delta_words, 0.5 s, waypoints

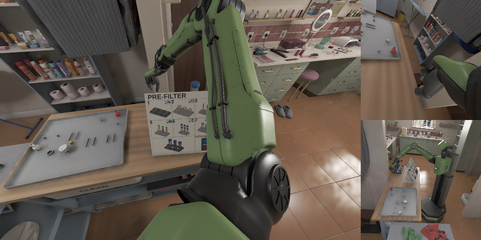R -153 400 595, 0 100 -1, -86 0 51, 14, tips 15 26 124, 15 67 125, 6 44 74, -10 40 66. Base. Head -49 48. Camera 563, 0 75 66, 100 0 0

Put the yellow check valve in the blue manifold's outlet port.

R left 2 down 1 near 1 ccw 1 open 1t500500500i500501500m500500500r500500500 B500500671 E500500
